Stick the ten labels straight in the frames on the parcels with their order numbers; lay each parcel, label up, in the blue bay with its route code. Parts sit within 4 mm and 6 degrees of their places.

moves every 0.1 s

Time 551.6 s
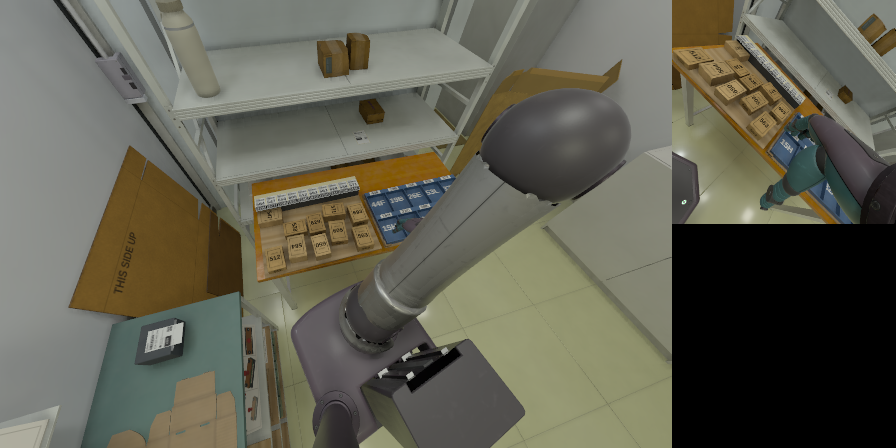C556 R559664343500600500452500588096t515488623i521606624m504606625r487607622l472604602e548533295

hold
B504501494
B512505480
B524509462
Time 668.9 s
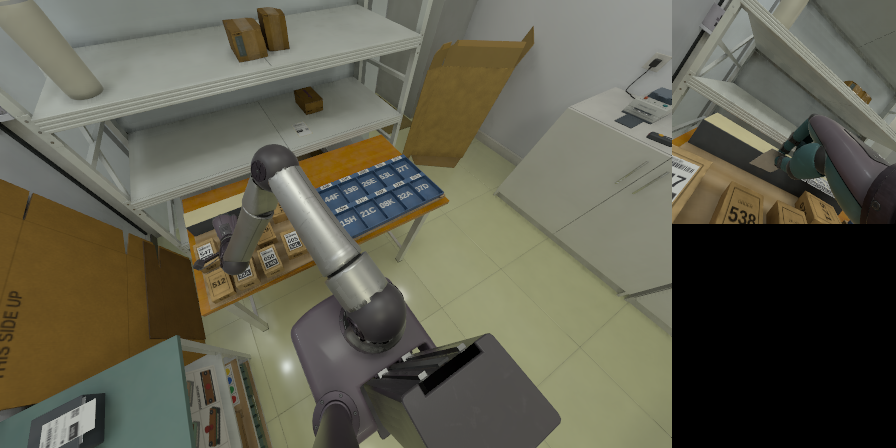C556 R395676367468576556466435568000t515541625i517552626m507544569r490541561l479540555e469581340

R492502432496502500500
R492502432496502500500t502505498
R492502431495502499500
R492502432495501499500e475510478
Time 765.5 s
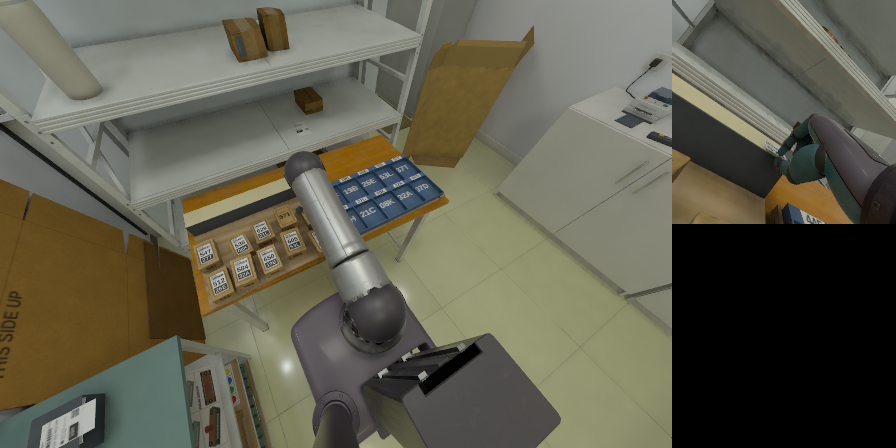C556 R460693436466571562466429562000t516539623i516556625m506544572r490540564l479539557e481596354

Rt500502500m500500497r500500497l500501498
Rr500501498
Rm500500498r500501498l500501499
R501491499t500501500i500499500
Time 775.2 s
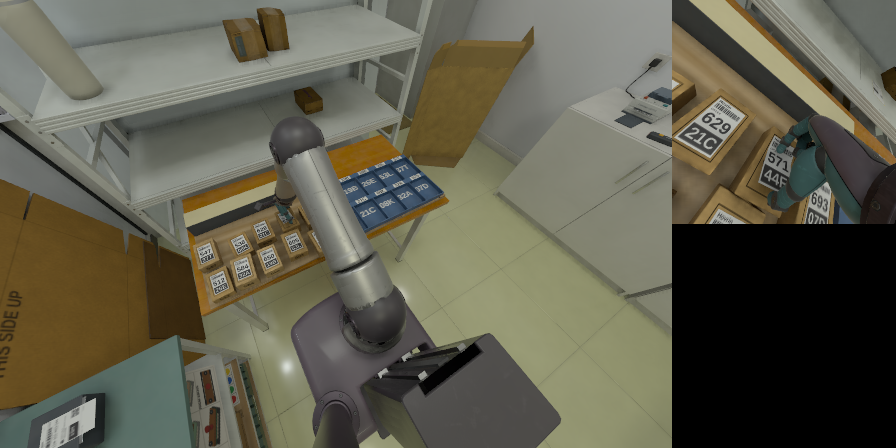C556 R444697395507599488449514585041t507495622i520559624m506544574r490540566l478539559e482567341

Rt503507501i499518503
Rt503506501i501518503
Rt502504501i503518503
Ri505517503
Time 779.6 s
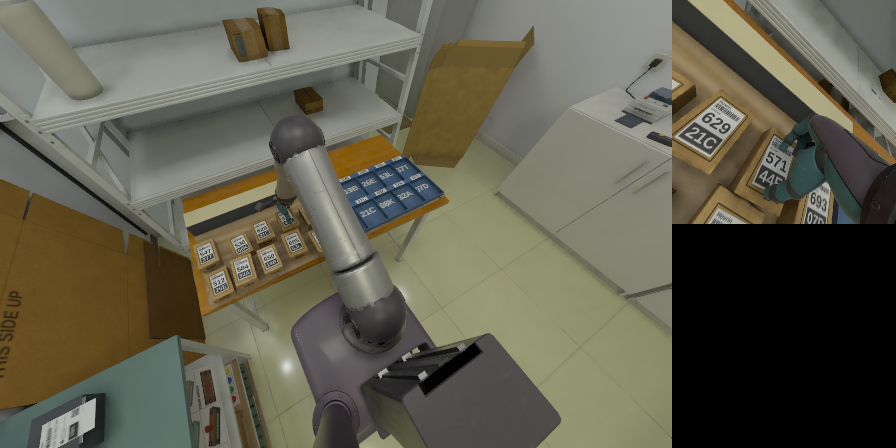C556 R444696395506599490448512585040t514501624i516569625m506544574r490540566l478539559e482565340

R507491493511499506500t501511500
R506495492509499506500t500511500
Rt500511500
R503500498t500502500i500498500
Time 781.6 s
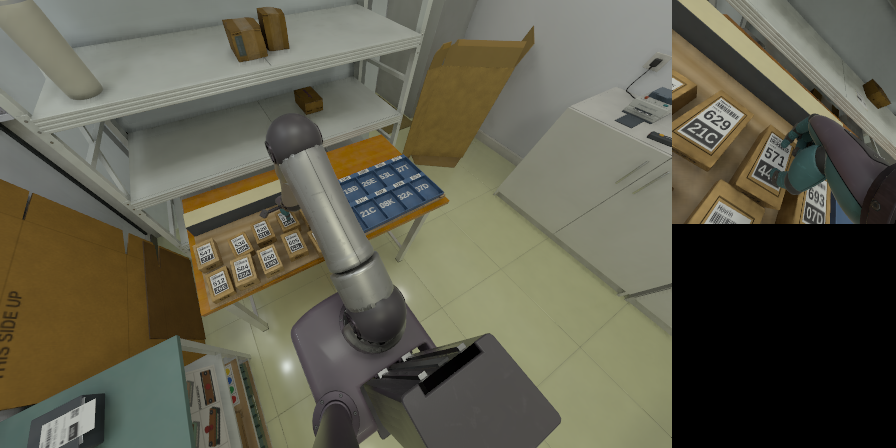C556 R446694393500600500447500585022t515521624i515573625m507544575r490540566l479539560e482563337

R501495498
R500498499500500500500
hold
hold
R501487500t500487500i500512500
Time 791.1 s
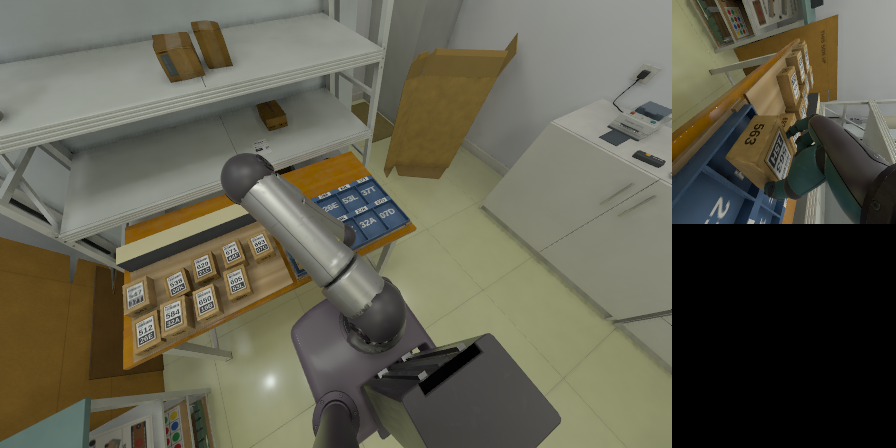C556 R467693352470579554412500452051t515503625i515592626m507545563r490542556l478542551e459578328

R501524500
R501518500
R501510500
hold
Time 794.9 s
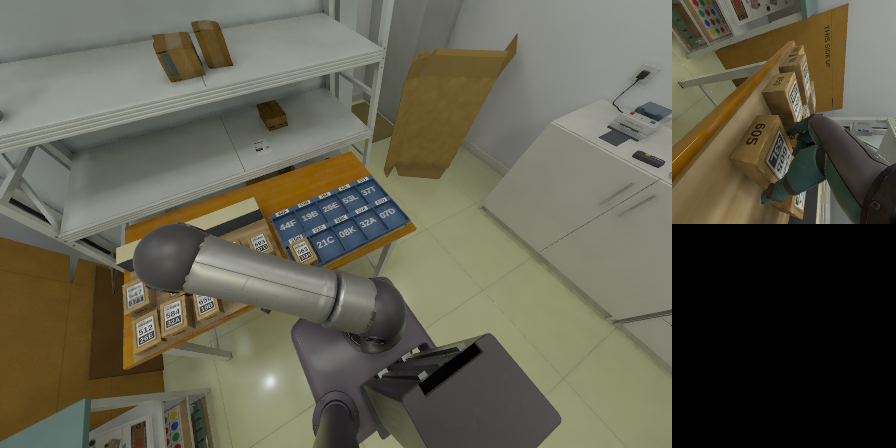C556 R408703323473579555410500456064t515493624i515600626m507543574r490540566l479539559e443575287

hold
hold
hold
Rt500505500i500498500
hold
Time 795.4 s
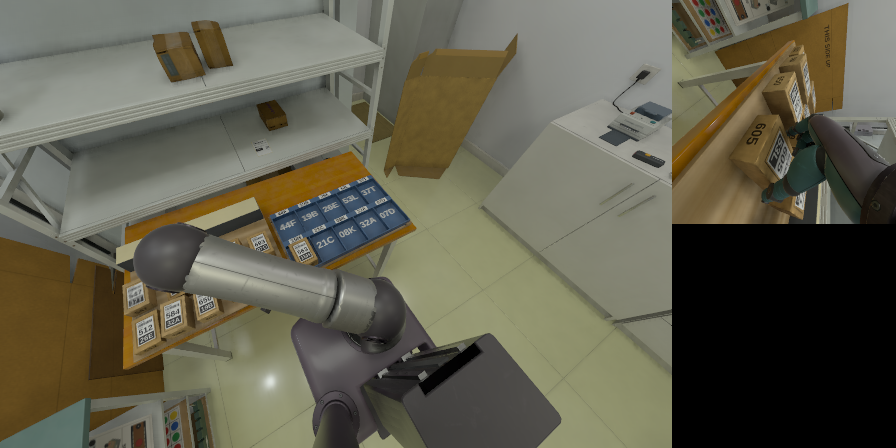C556 R408703323473579555410500456059t515496625i515597626m507543574r490540566l479539559e443575287

hold
Rt500504500i500506499
Rt500504500
Rt500504500
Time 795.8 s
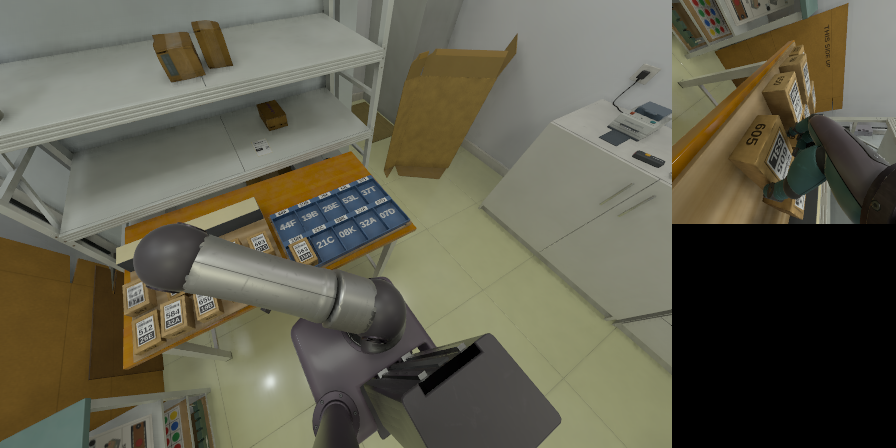C556 R408703323473579555410500456056t515500625i515598626m507543574r490540566l479539559e442575287

Ri500499500
Rt500508501i500492502m500500498r500500498l500500498
Rt500514501i500487502m500500497r500500497l500500497
Rt500515501i500489502m500500497
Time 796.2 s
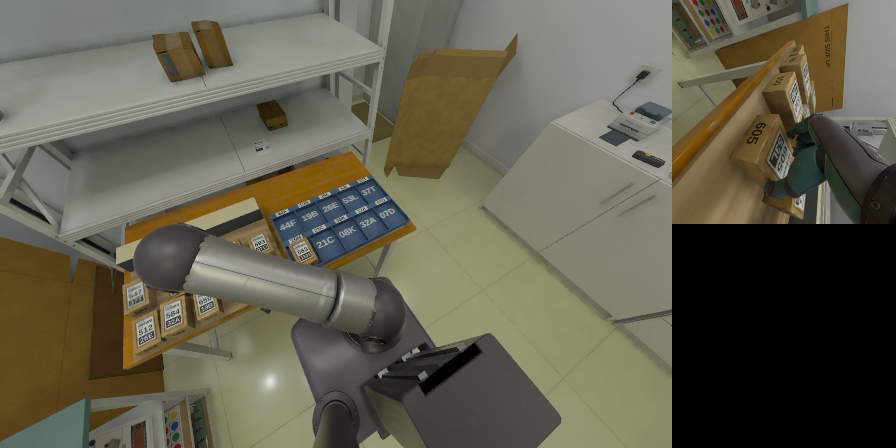C556 R408703323473579555410500456051t515503625i515595627m507543571r490540564l479539557e442575287

R501487500t500515500i500489501m500500497r500500497l501501497
R501465500i500488502m500500497r500500497
R506449505m500500497r500500497l501501498e528453497
R518446514m500500497r500500497l500500498e533451504
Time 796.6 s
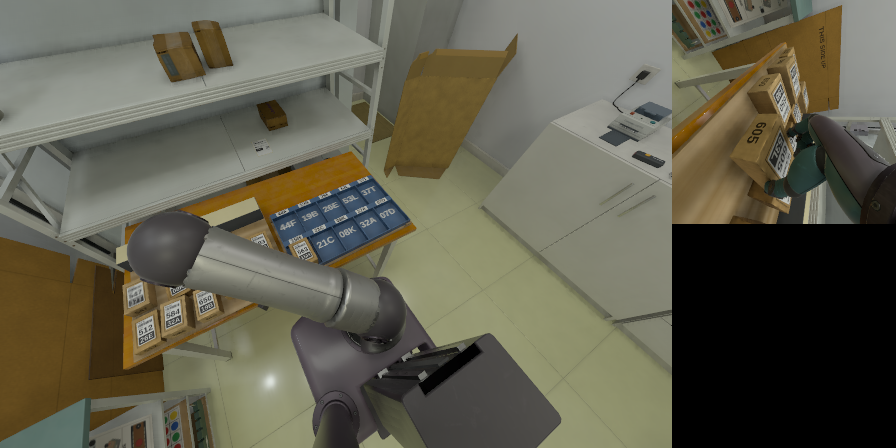C556 R408692323472579555410500455051t516504625i515595627m507544568r490540561l479540554e447567286

R531459526m500500497l500500498
R542477537m500500497r500501497l500500498
R548491543
R551497546m500501498l500501499
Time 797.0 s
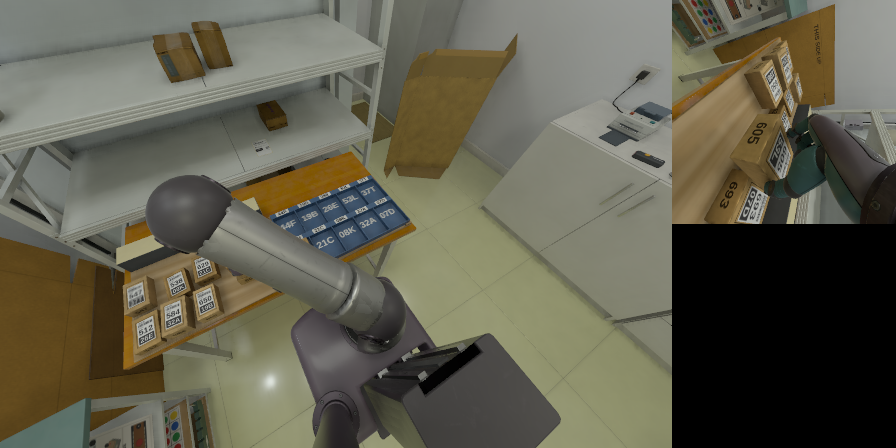C556 R421685336473579555410500456051t516503625i515595627m507544564r491541558l479540552e455558294

R552499547500499500500r499501499l500501499
R553499547e511508543
R554499547e512510542
R553499547m500501499r500501499l500501499
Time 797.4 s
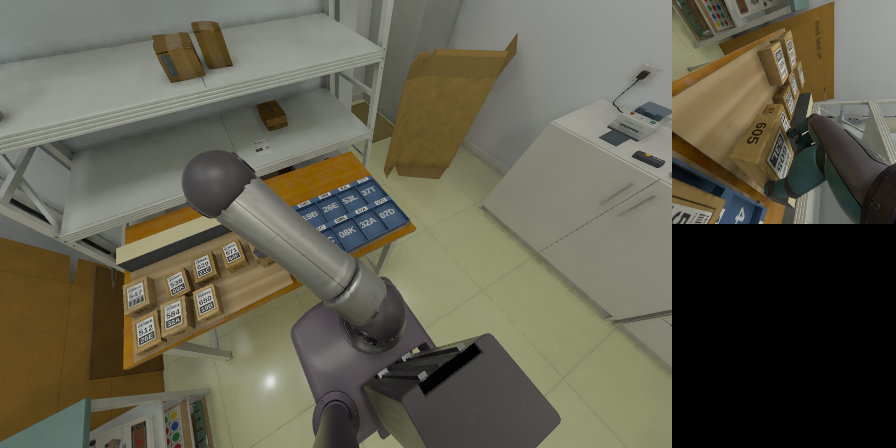C556 R439685351472579555411500455051t516503625i515595627m507545563r490541557l479541551e459560309

R553499547
R553499547
R553500547500499500500
R553499547e520516540
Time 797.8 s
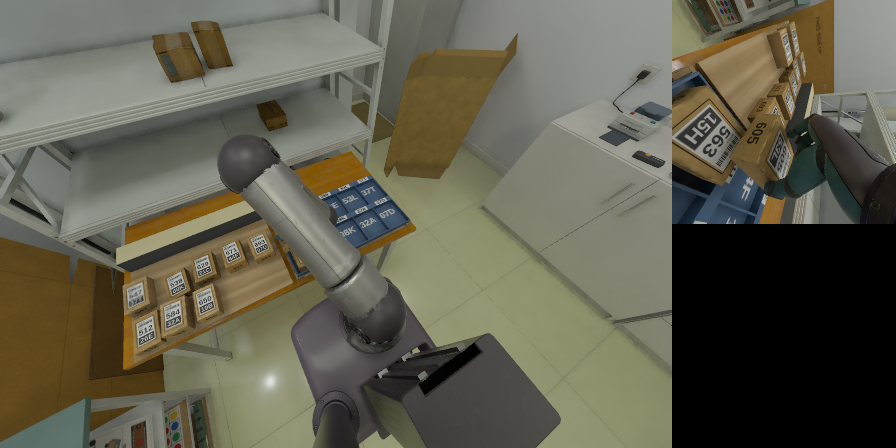C556 R456685368472579555411500454052t516503625i515595627m507546563r490542556l478542551e465564323

R553499547e521518538
R553499547e523518537
R553500547e525519536
R553499547
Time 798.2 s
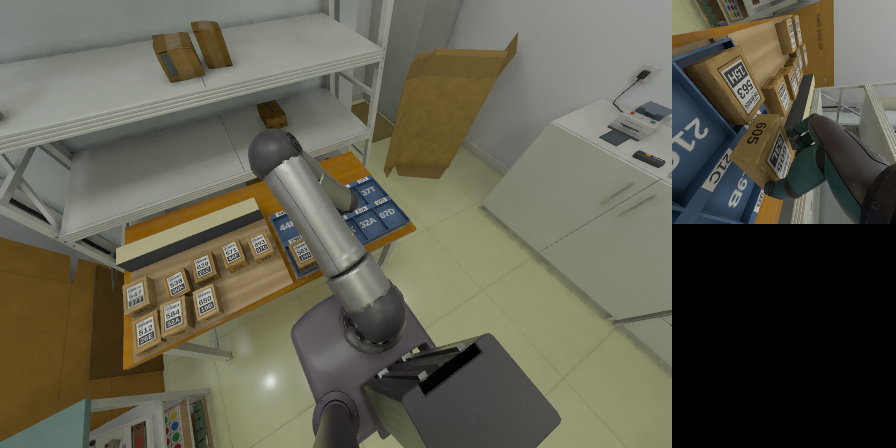C556 R471685382471579555411500454052t516503625i515595627m507546563r490542556l478542551e472570336

R553499547
R553499546
R553499546
R553499546
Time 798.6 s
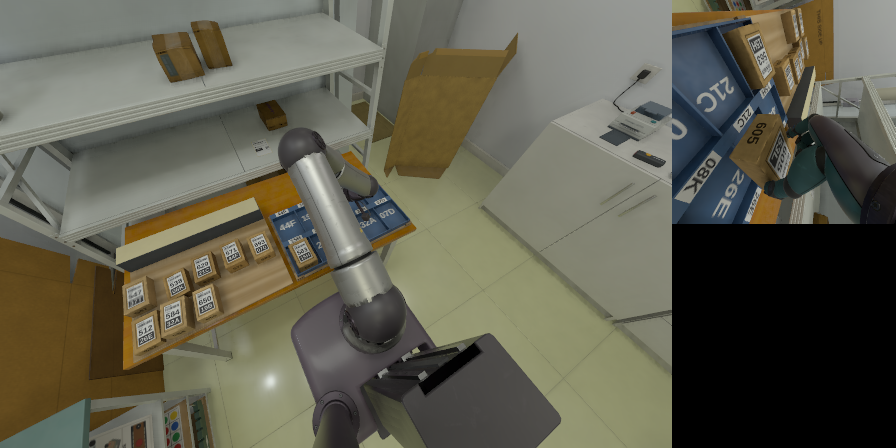C556 R490685399471579554411500454052t516503625i515595627m507546563r490542556l478542551e482576347

R553499547500499500500
R552499547e537528527
R552499547
R552499546
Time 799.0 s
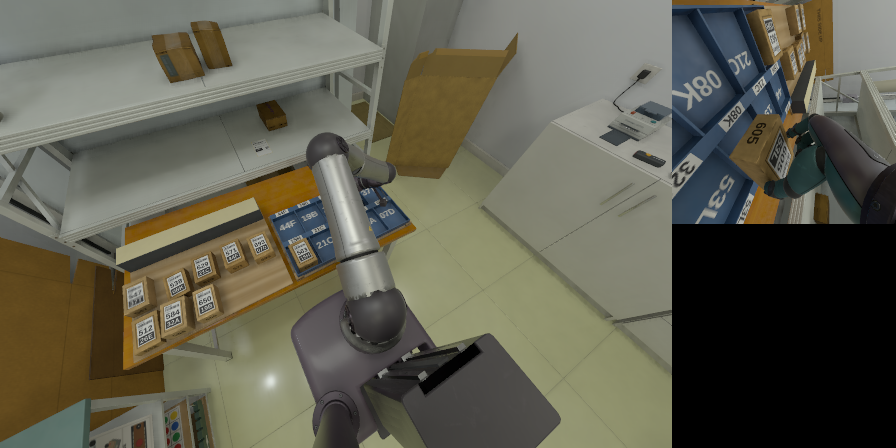C556 R507685416471579554412499453052t516503625i515595627m507546563r490542556l478542551e495585356

R547509541
R537526532
R524533520
R511525509
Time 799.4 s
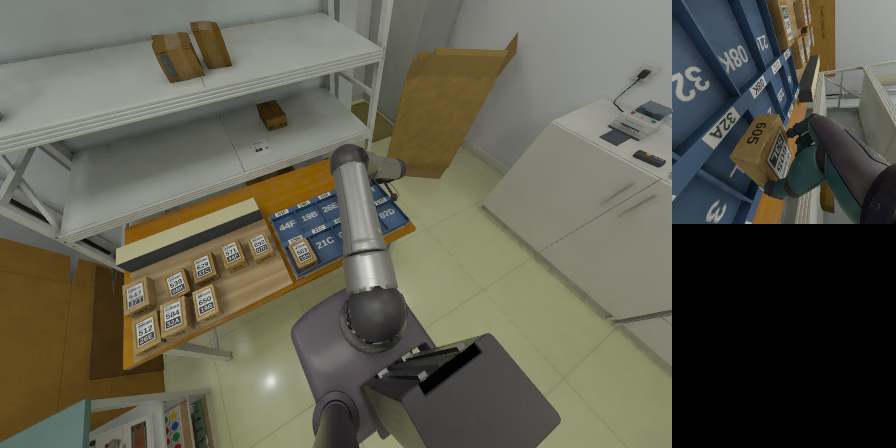C556 R519693426470579553412499453052t516503625i515595627m507545563r490542556l478542551e508597362

hold
hold
R500499499
hold
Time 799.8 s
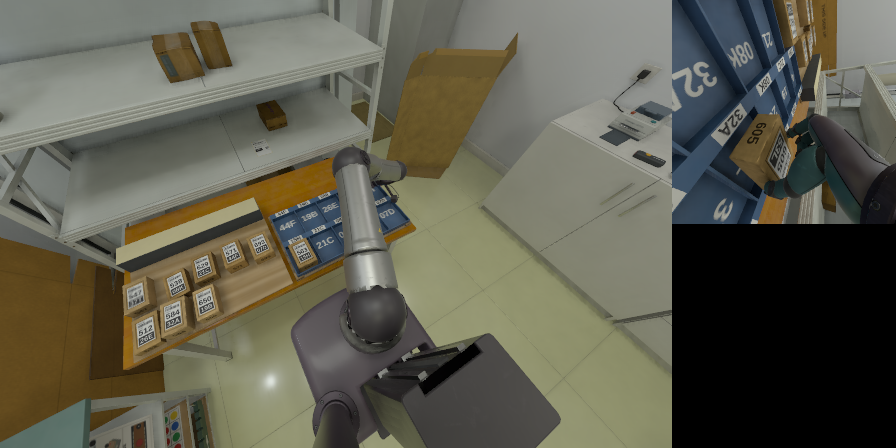C556 R520694427471579554412499453052t516503625i515595627m507546563r490542556l478542551e510600363

R500501499
R500511499501499500500
R501521499502499501500
R501523499
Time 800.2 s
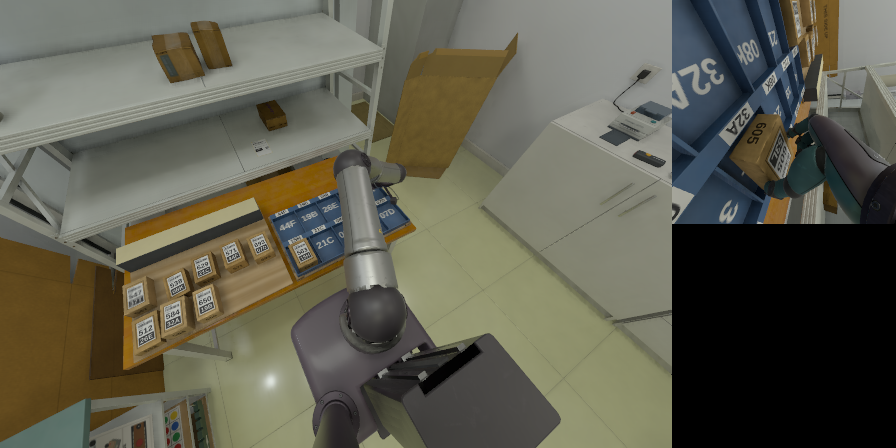C556 R520698427470578554412500452052t516503625i515595627m507545563r490542556l478542551e510602363

R501518499
R500509499
R500504499
hold
hold
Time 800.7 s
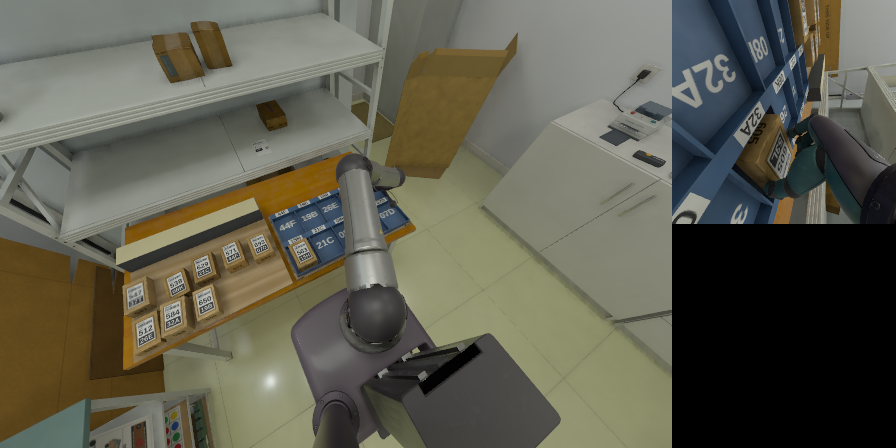C556 R520702427469578555412499452052t515503625i515595627m507546563r490542556l478542551e512606364

R499500500499500499500t499511500i501492501r500501500
R499499500498499499500t500504500i501497500
R500498500499499499500t500499500i500501500r500499500
R500493499501500500500t500499500i500503499r500499500
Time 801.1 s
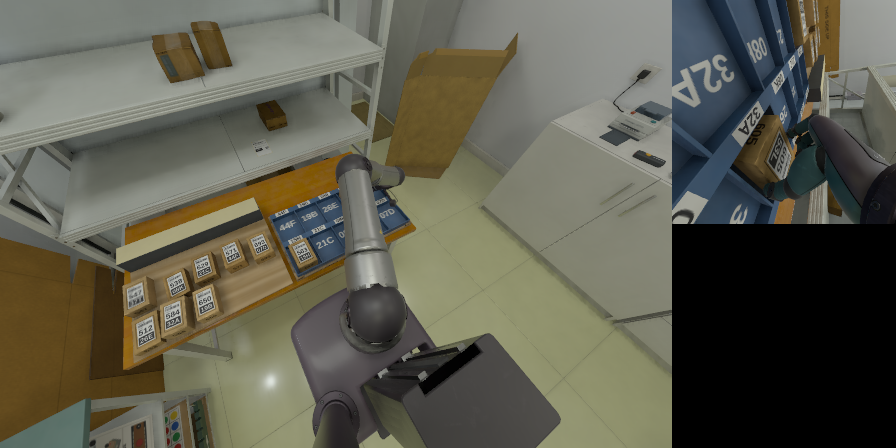C556 R520702427470579554413499451055t515501625i515595627m507545563r490542556l478542551e512606364

R500476497
R495459494
R481459482t500496500m500499502r500500501l500499501
R465471469t500494500m500499505r500498503l501497503
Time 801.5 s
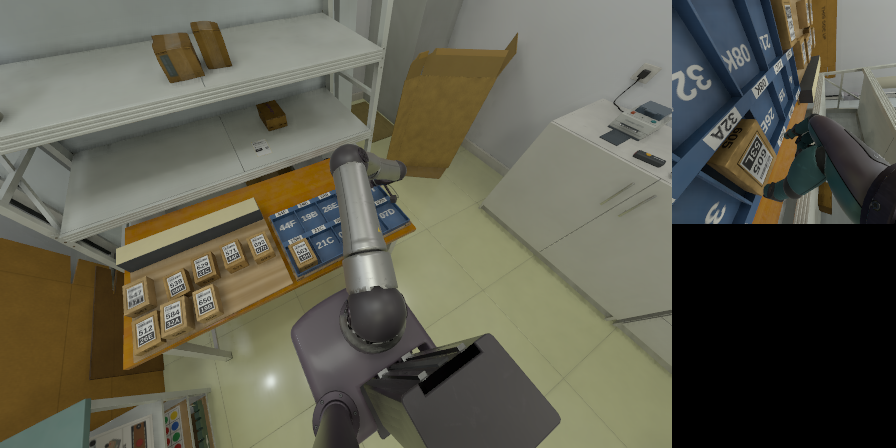C556 R517691424470578555412500452055t515498625i515593627m507545564r490542557l478542551e508598362

R452485458t500494500i500506499m500499506r500499506l500499504
R446493454m500500506r500499504l501498504
R445498452i500506499m500500506r500500503l500499505e453474477
R445499452i500504499m500499505r500500502
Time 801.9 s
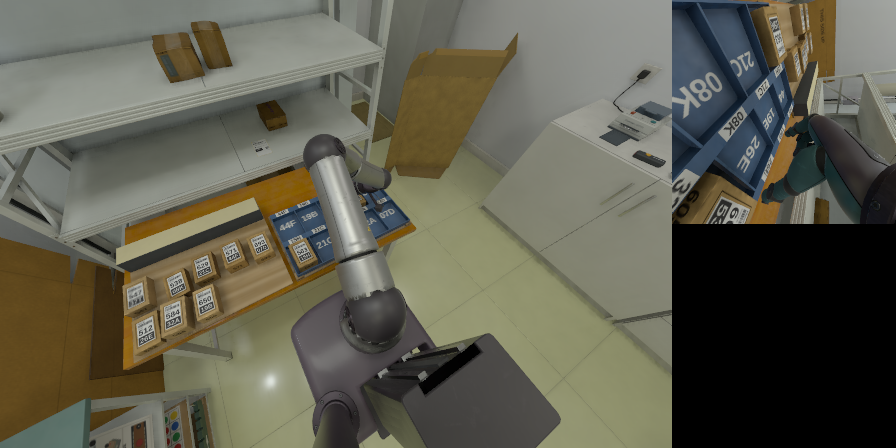C556 R499689409470578555412500452062t515494625i515598626m507544572r490540562l479539557e493586356

R445500451499501500500r500500502l500500503
R445499452r500500502
R445500451r500500502l501500501
R445499451r500500502
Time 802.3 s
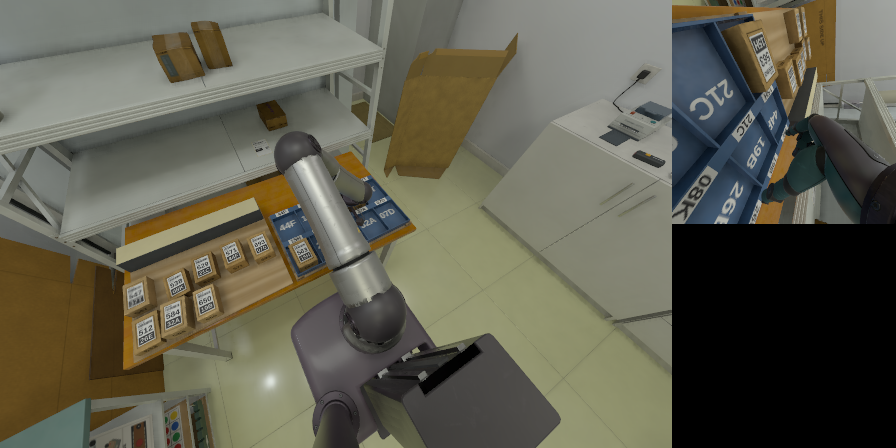C556 R481689393471578555412500453063t515494625i515600626m507543574r490540565l479539559e480578346

R445499451l500500501e467481466
R445499452500500500500e468483464
R445500452e470484463
R446500452e473484463
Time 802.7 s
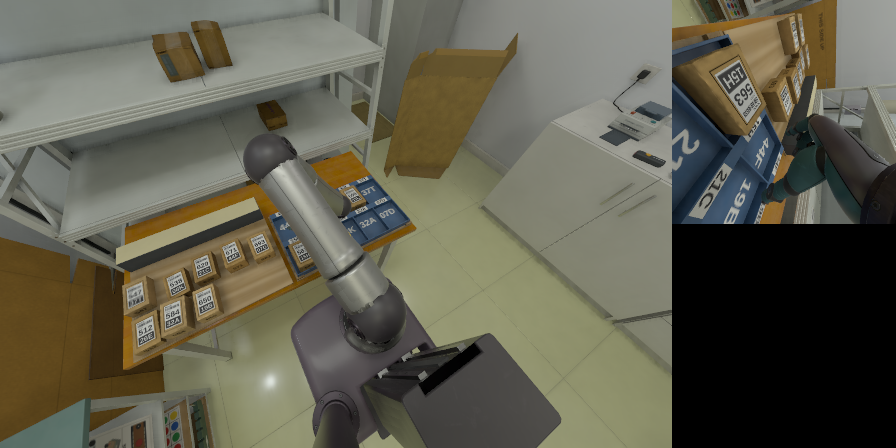C556 R462689377471578555412500453063t515494625i515600626m507543574r490540566l478539560e470571335

R446499452e475484462
R446499452e477485461
R446499451500501500500e478487459
R446499451e480488458
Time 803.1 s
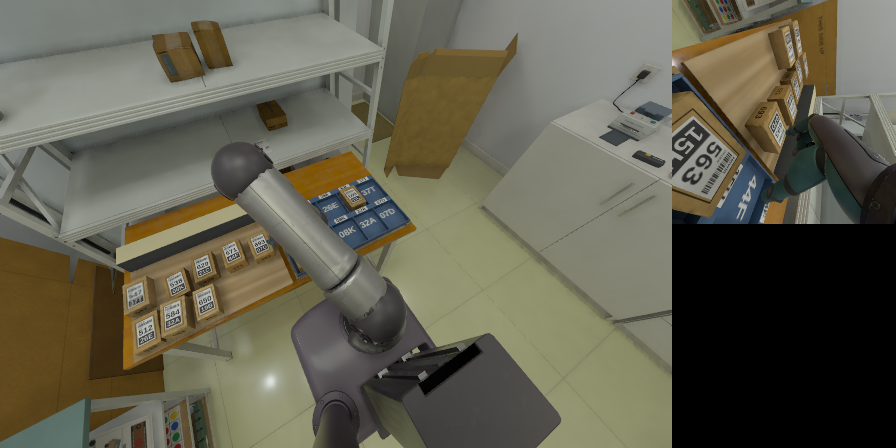C556 R446689363471578555411500454063t515494625i515600626m507543574r490540566l478539560e462566322

R446499451e482489458
R446499452e483491458
R446499452e484493457
R446499452499501500500e486494457
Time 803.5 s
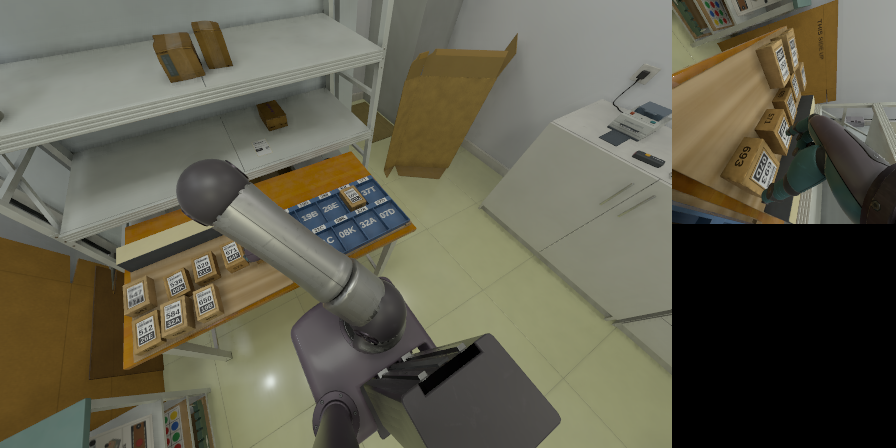C556 R425689346472578555411500454063t515494625i515600626m507543574r490540566l478539560e456563307

R446499452e488495457
R446499452e489497457
R446499451
R446499451
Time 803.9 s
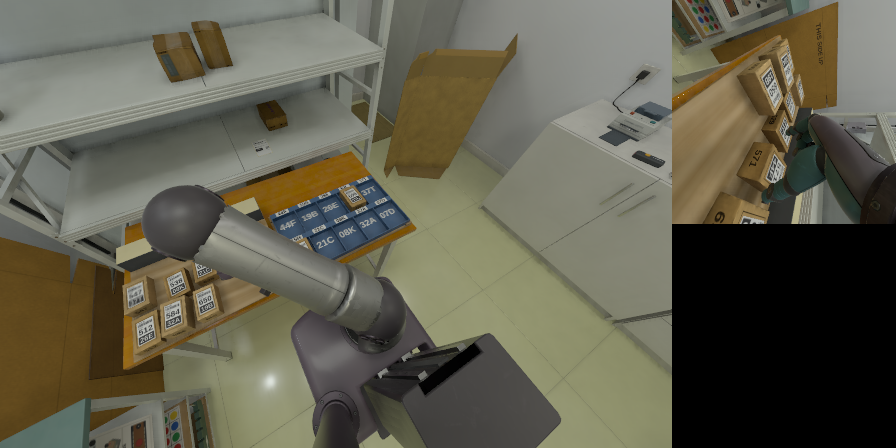C556 R407689330473579555411500455063t515494625i515600626m507543574r490540566l478539560e452562293

R446499452
R446499452
R447499452
R446498451500501501500
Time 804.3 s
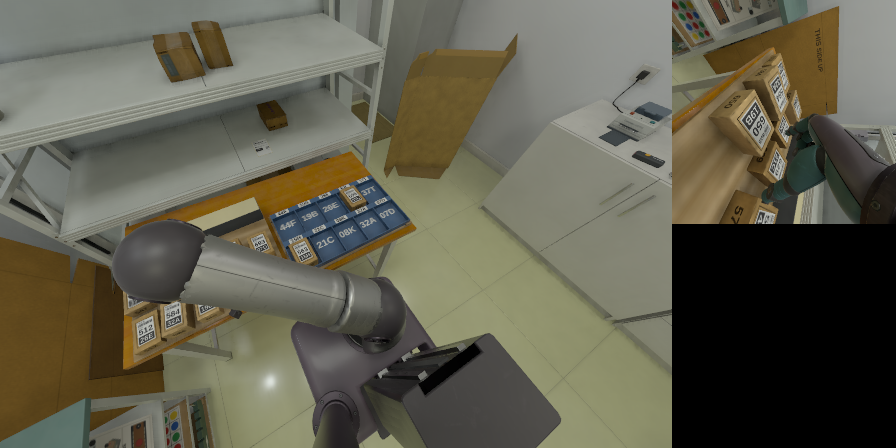C556 R388689314473579555411500455063t515494625i515600626m507543574r490540566l478539560e449563280

R446498451
R446499451
R448501453
R452503456500500500500
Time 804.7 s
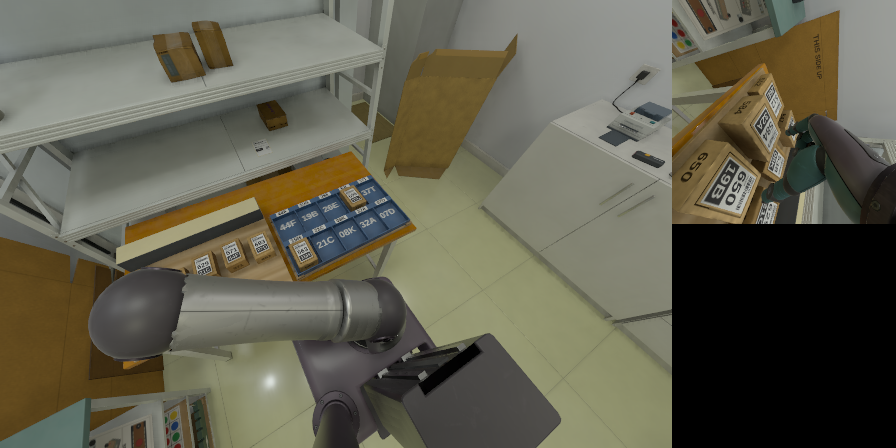C556 R370689298473579555410500456063t515494625i515600626m507543574r490540566l478539560e447568267

R466502469
R483501482
hold
R500499499
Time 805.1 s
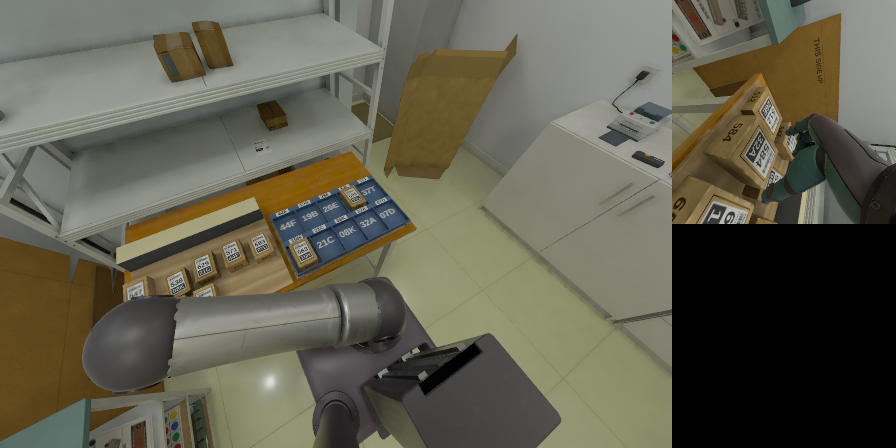C556 R363690292473579555410500456063t515494625i515600626m507543574r490540566l478539560e446573260

hold
hold
R501512500
R502524500
R502529500
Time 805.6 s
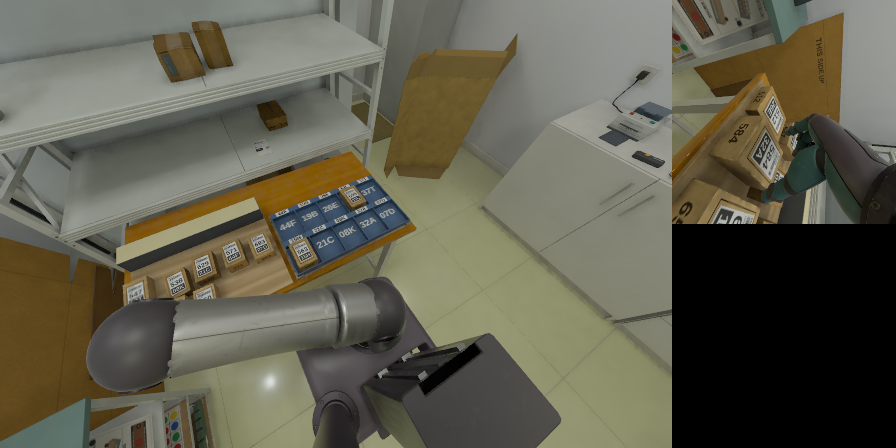C556 R363695292473579555410500456063t515494625i515600626m507543574r490540566l478539560e444576260

R502524500
R501513500
hold
R501501500
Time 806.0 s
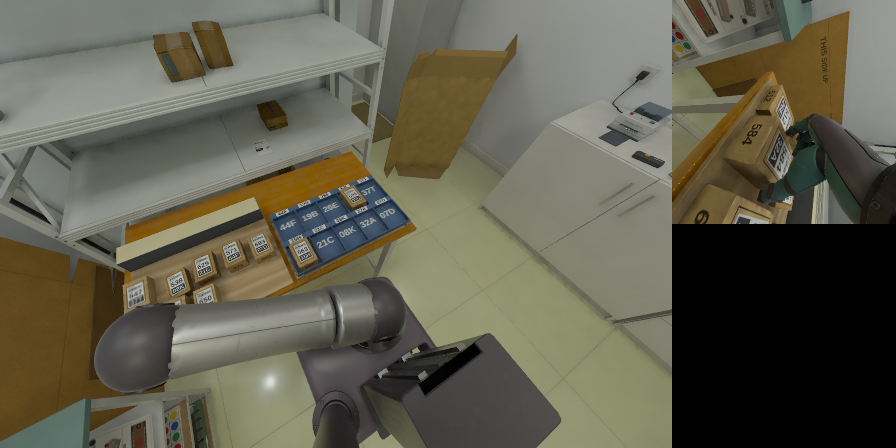C556 R363699292473579555410500456063t515494625i515600626m507543574r490540566l478539560e442581259

hold
hold
hold
Rt500504500i500497500
hold
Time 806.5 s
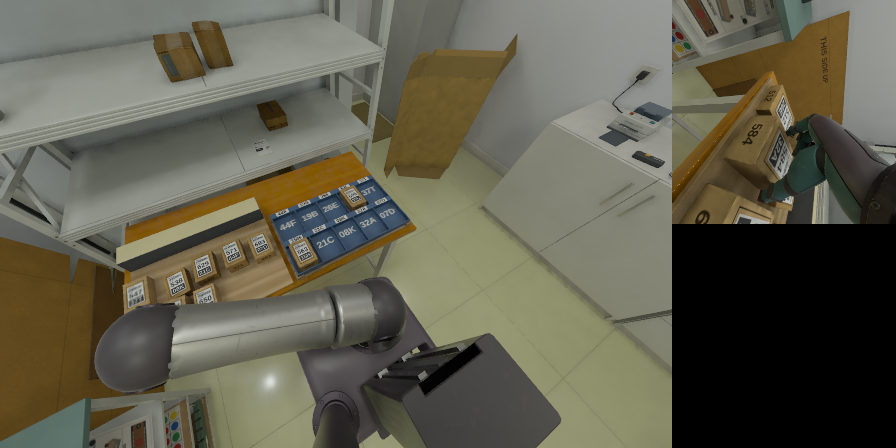C556 R363700292473579555410500456059t515496625i515597626m507543574r490540566l478539560e442581259

Rt500504500i500497500
Rt500503500i500497500
Rt500504500i500496500
hold
Rt500503500i500500499
Ri500498500
Rt500508501i500491501m500500498r500500498l501500498
Rt500514501i500485502m500500497r500500497
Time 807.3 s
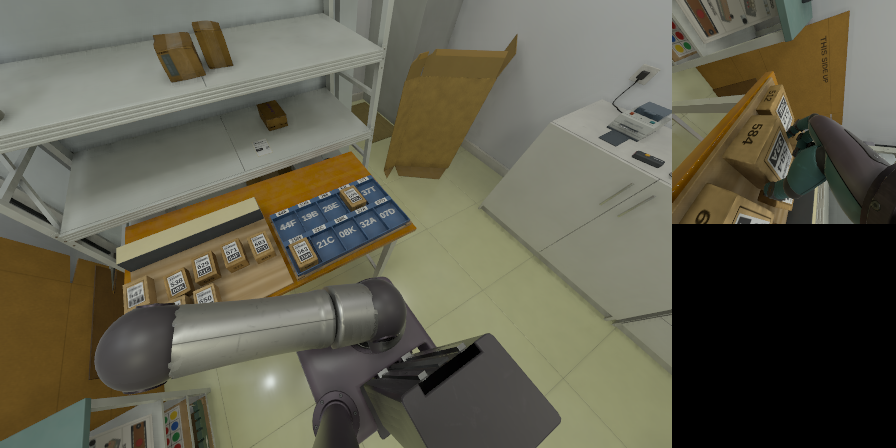C556 R363700292473579555410500456051t515502625i515593626m507543573r490540565l479539559e442581259

R501486500t500515500i501484501m500500497l501500497
R501464500t500516500m500500497r500500497l501500497
R508448504m500500497r500500497
R520446510i500485500m500500497r500500497l500500498
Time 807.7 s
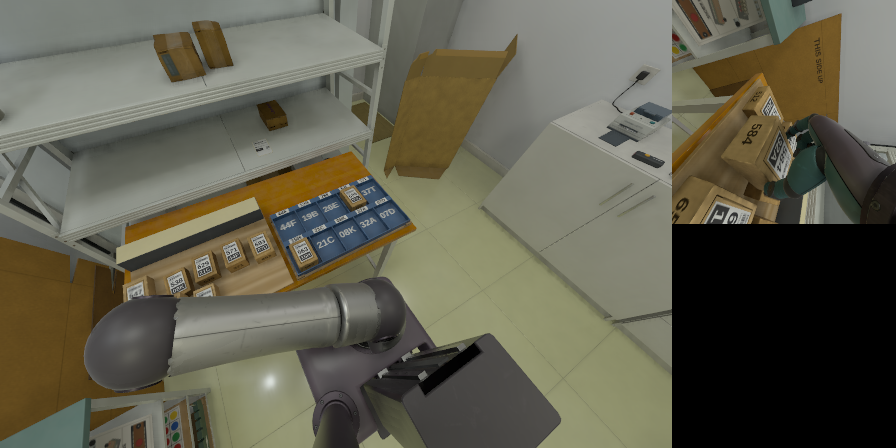C556 R365689293473579555410500456050t516502625i516592626m507543569r491540561l480539555e445574260

R537459519m500500497r500500497l500500498
R549477527
R558490532m500500497r500501498l500501498
R561497534500499500500
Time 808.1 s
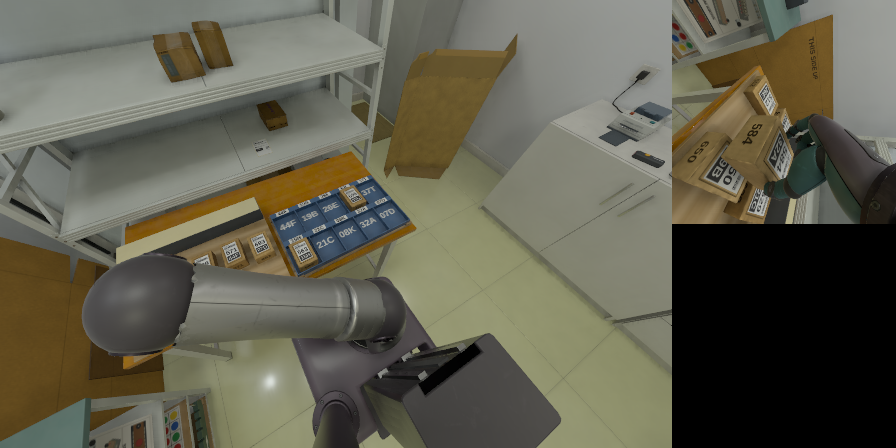C556 R380681302473579555410500456050t516502625i515592626m507543565r491540558l479540553e452560267

R563498534
R563499534m500501498r499501498l500501499e510486528
R563499534e509489527
R563499534e508492528
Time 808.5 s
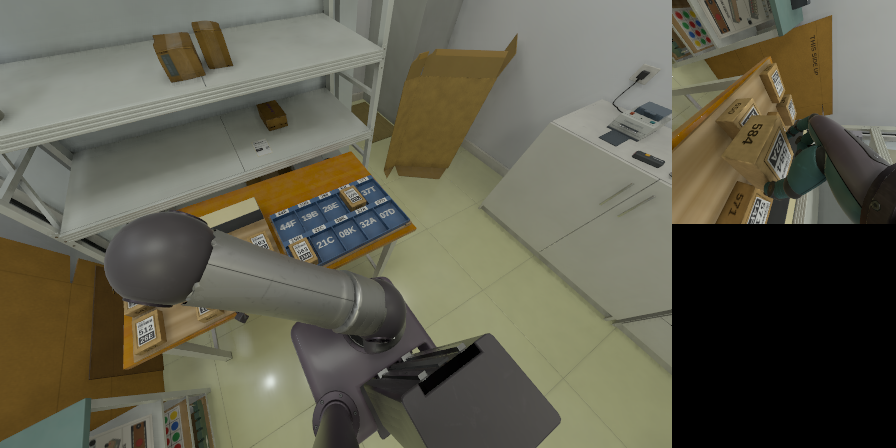C556 R401681313472579555411500455051t516502625i515592626m507544563r490541556l478541552e456555277

R563499534m500501499r500502499l500501499e508494531
R563499534e508496533
R563499534e507498535
R563500534500499500500e507501537
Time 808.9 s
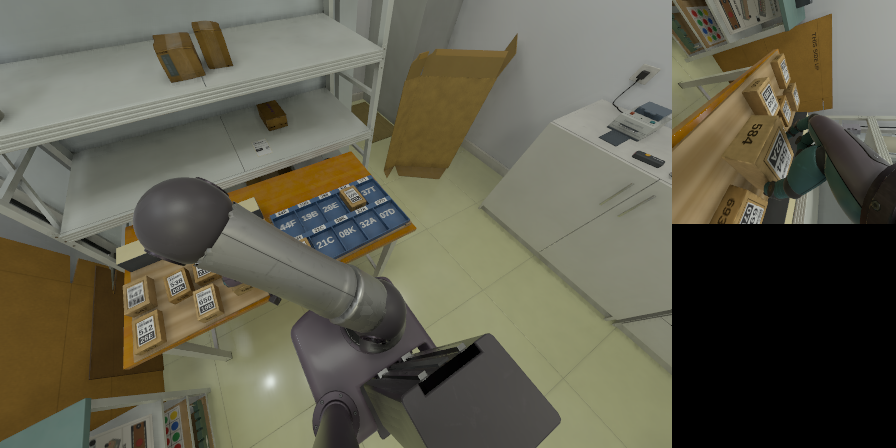C556 R421681325472579555411500455051t516502625i515592626m507545562r490543556l478542551e458553288

R563500534e507504539
R563500534e507506541
R563499534e509507543
R563499534e511509545
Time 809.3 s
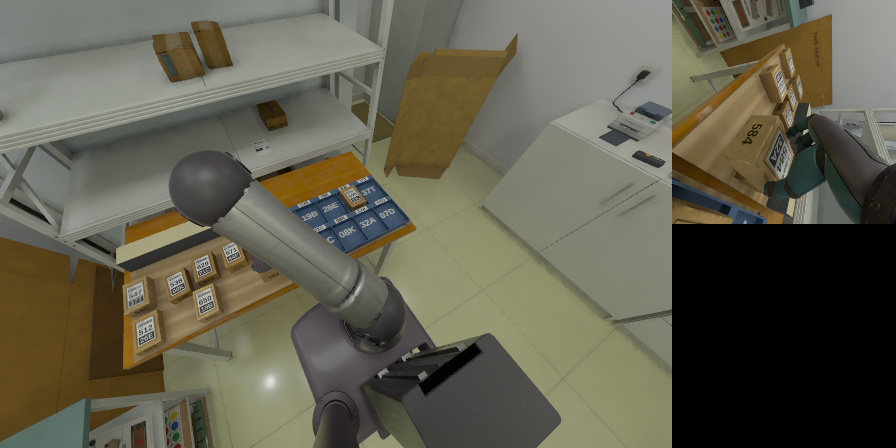C556 R442681337471578555411499454051t516502625i515592626m507545562r490543556l478542551e460555302

R563499534e513511546
R563499533e515513547
R564499533500499499500e518514547
R564500534e521516547
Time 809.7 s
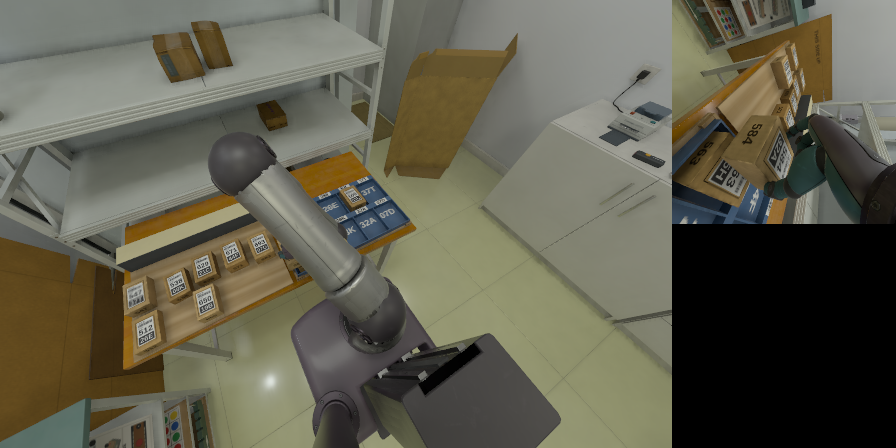C556 R463681348471579555411500454051t516502625i515592626m507545562r490543556l478542551e465559318

R564500534e524517546
R563499534e527518544
R563499534e529518542
R563499534500500500500e531519540
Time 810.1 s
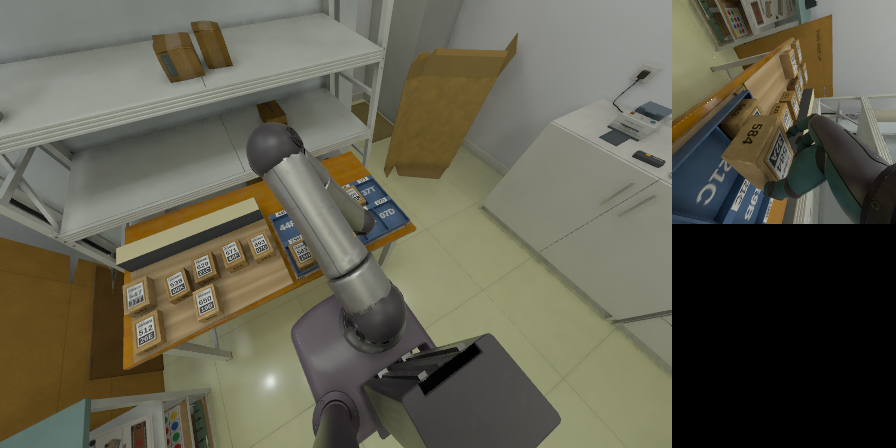C556 R483681360471579554412500453051t516502625i515592626m507545562r490543556l478542551e473565333

R563499534
R563499534
R563499534
R563499534500499500500
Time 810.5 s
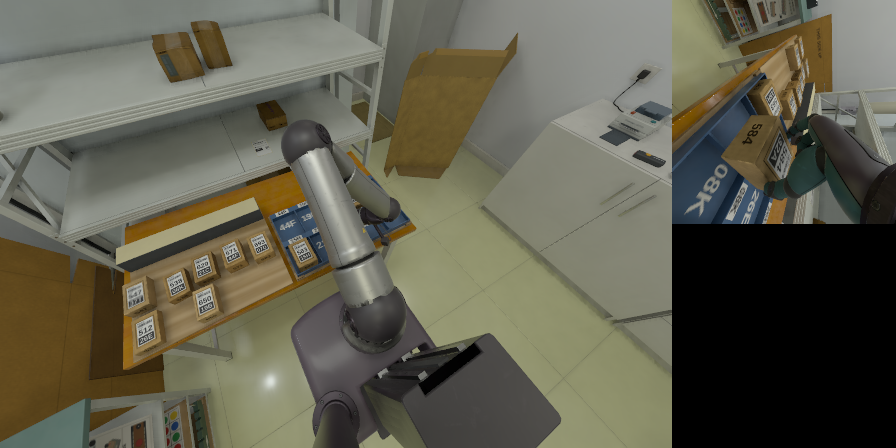C556 R504681371471579554412500453051t516502625i515592626m507545562r490543556l478542551e485571345

R563500533e539522529
R563499533e540523526
R562500533
R562499534
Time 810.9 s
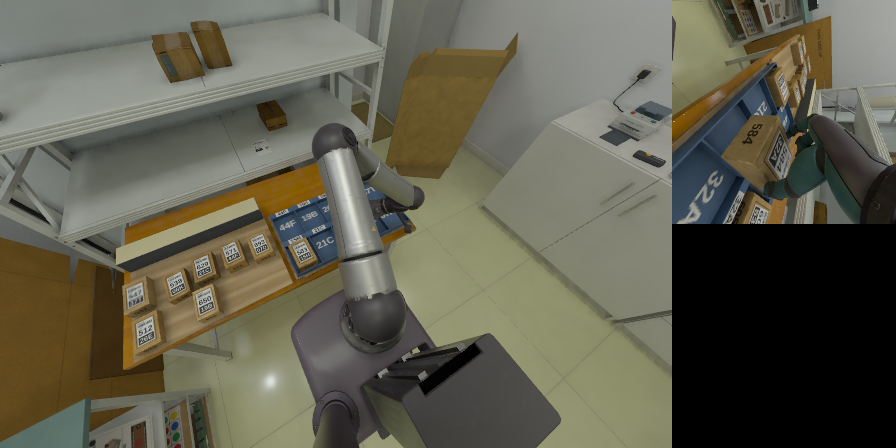C556 R525681383470579554412499452051t516502625i515592626m507545562r490543556l478542551e499579355

R556509530
R544526523
R529533514
R514525507
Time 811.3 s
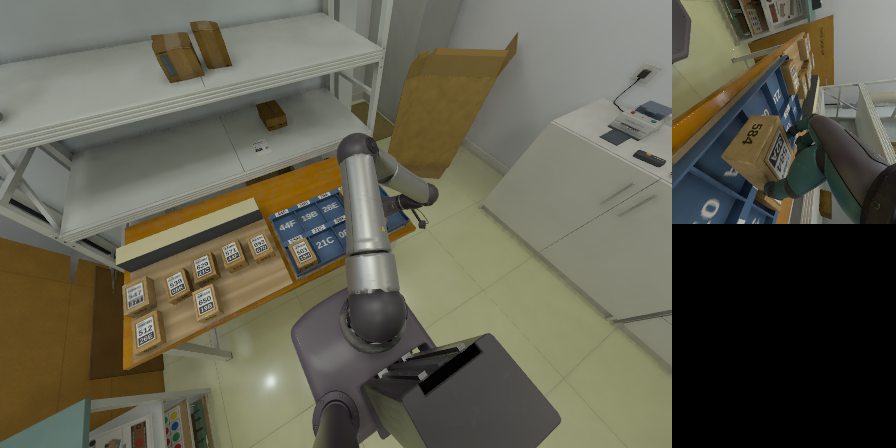C556 R539689391470579553412499452051t516502625i515592626m507545562r490543556l478542551e512589360

hold
hold
hold
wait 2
Rt498516500i501485501
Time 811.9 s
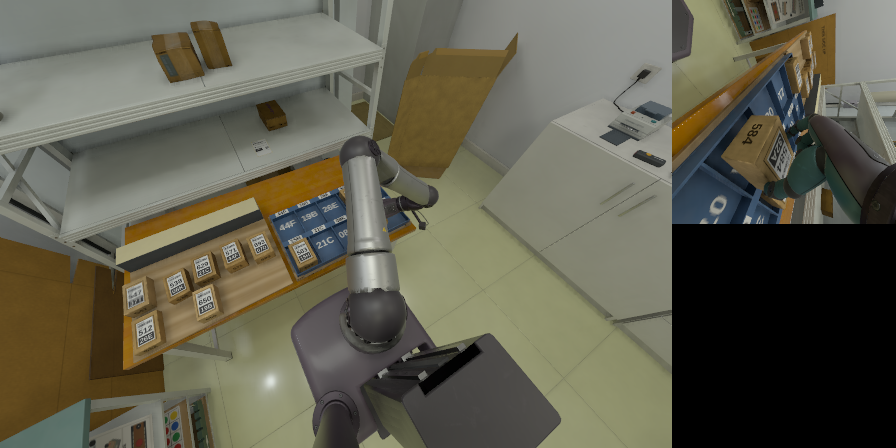C556 R539691391470579554412500452051t516502625i515592626m507545562r490543556l478542551e514591361

R499499498
hold
hold
R499498499
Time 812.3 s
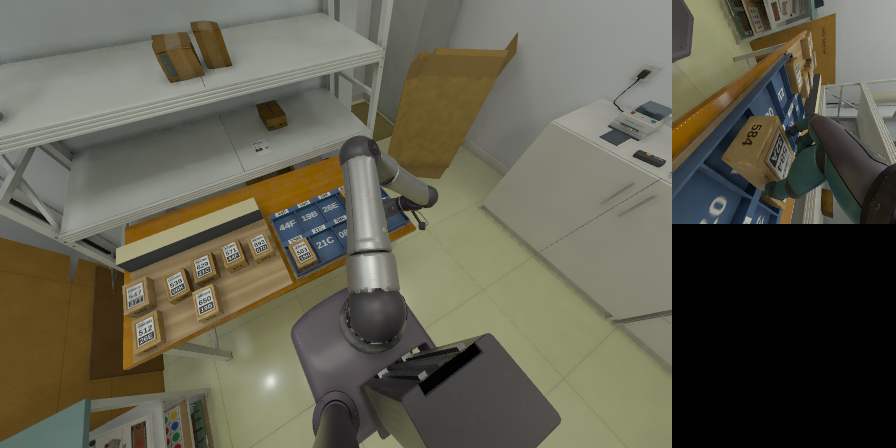C556 R539691391470579554412500452051t514502625i516592626m507545562r490543556l478542551e514591361

Rt501515500
hold
hold
R499511499
R499522500500501500500
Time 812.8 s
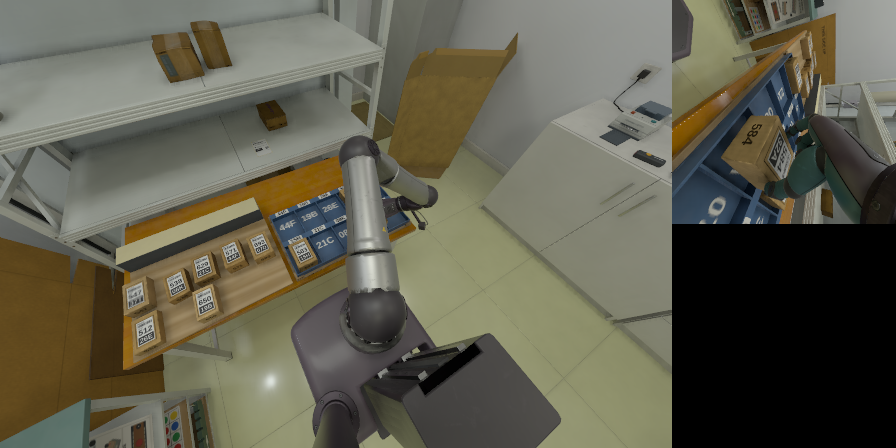C556 R539691391470579554412500452051t515502625i516592626m507545562r490543556l478542551e514591362

R499525500
R500519500
R500510499
R500504499500500499500
